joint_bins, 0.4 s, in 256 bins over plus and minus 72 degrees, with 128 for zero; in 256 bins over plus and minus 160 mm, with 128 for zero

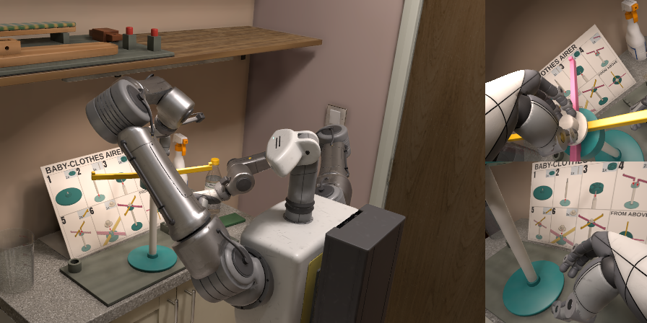R joints 76 86 -87 119 -93 18 -119, 533 -164 100, -6 66 -75, 100 10 0, 46, tips 14 20 134, 26 81 135, 7 82 135, -11 44 71. L joints 138 42 -106 92 -74 60 -115, 560 -58 326, 1 0 -100, -99 16 -1, 16, tips 16 -34 133, 27 -66 135, 4 -68 135, -12 -47 60. Torso joints 636. Base. Camera -482 1005 922, 53 -77 -36, -80 -59 8

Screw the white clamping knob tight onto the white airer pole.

128 128 128 128 129 128 127 113 128 128 128 128 128 128 128 128 128 128 128 128 115 136 139 128 134 118 86 3 128 128 128 128 128 128 128 128 128 128 128 128 128 128 128 128
